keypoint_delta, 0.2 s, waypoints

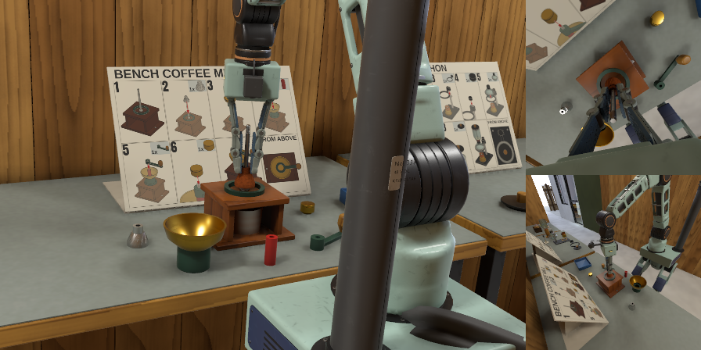R -6 364 1207, 0 100 -1, 100 0 10, 16. Base. Camera 506, 2 31 95, 100 -7 0

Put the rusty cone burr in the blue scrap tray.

R500465500506500501494500499 B500500500
